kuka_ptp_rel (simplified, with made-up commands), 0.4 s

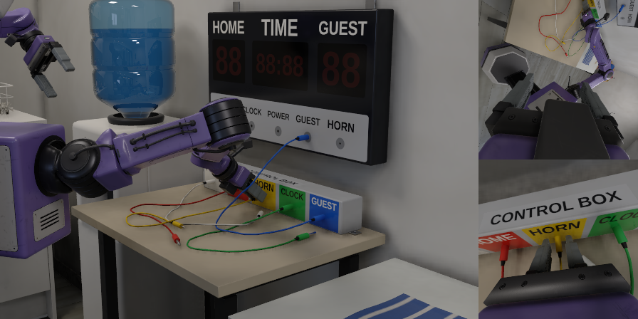R joints 144 66 21 113 27 68 76, 577 -458 844, 63 -44 -64, -57 -82 0, 30. L joints 156 21 35 78 46 -104 43, 464 60 1150, -22 -67 -71, -19 -69 70, 94. Torso joints 601. Camera -1030 -910 1305, 93 29 -21, 30 -96 0

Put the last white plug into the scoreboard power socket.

R: PTP_REL {A1 3.74, A2 2.45, A3 -1.58, A4 1.88, A5 0.00, A6 -0.27, A7 -3.38}
R: GRIP(46.3)
L: PTP_REL {A1 0.09, A2 0.02, A3 0.00, A4 0.10, A5 -0.02, A6 0.05, A7 -0.01}
